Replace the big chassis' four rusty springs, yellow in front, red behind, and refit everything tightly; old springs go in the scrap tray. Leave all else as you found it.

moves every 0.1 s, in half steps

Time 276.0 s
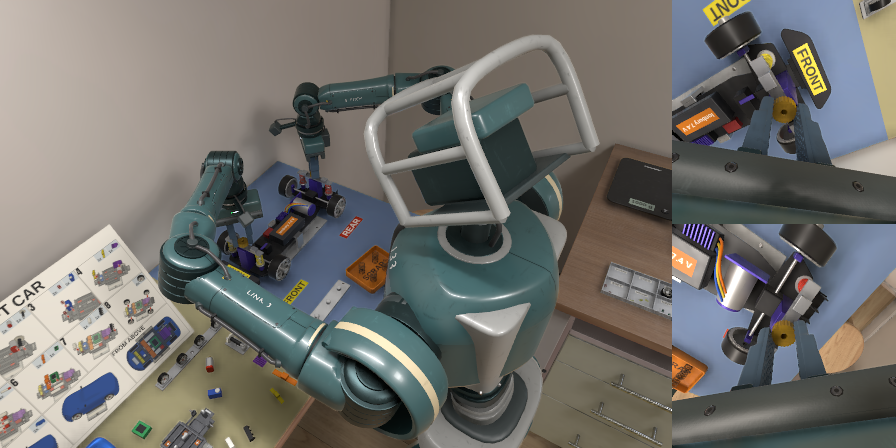C545 R478704503499600500477500597021e552642493 L439707443500600500404500473022e441640369

R500500500501624498500 L500500500500624500500e498506499
R500500500501624498500 L500500500500624500500
R500500500501624498500 L500500500500624500500
R500500500501624498500e495486496 L500500500500624500500e498508499
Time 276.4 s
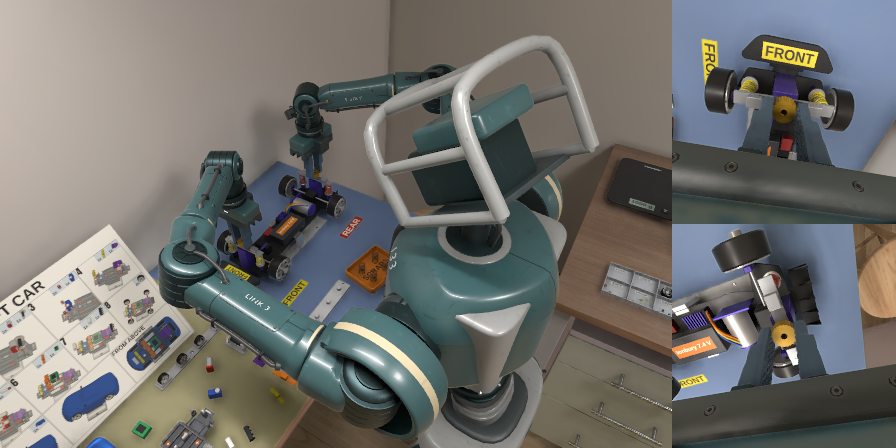C545 R478704503499600499570501571021e552641493 L439707443500600500426500567022e441643368

R500500500501626498500 L500500500502626501500
R500500500503624497500 L500500500502624501500e497506497
R500500500503624497500 L500500500502624501500
R500500500503624497500 L500500500502626501500e497508500
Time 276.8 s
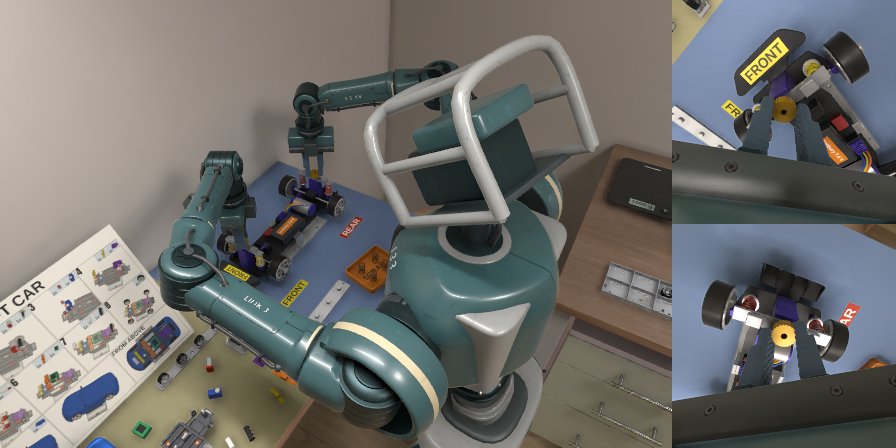C545 R478704503499600500599501489021e552638492 L439707443500600500506500600022e440644368

R500500500501624498500 L500500500502626501500
R500500500501624498500 L500500500502624501500e498502499
R500500500501624498500 L500500500502624501500
R500500500501626498500e492484493 L500500500502624501500
